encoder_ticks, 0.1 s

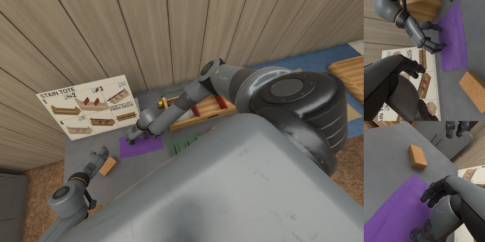R joints 49 30 -104 77 39 -10 21, 457 2 47, 0 -3 -100, 32 95 -2, 55, tips 17 11 124, 27 82 124, 6 82 125, -13 40 66. L joints -5 62 -53 108 -39 -16 31, 432 205 161, 59 22 -77, -36 93 -1, 96, tips 17 13 121, 29 -106 123, 6 -107 125, -13 -40 67. Torso joints 904. Base. Head -36 64. Camera 100 -36 838, 35 -26 -90, -58 -81 0
2611,2395,859,2926,2488,1930,2290,55,17,11,124,27,82,124,6,82,125,-13,40,66,1994,2748,1443,3273,1607,1865,2406,96,17,13,121,29,-106,123,6,-107,125,-13,-40,67,904,0,0,2048,1641,2777

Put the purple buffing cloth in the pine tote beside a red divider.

2604,2366,853,2883,2506,1947,2288,55,17,11,124,27,83,124,6,83,125,-13,40,67,1993,2748,1444,3272,1606,1866,2406,96,17,13,121,29,-106,123,6,-108,124,-13,-40,67,904,0,0,2048,1641,2777
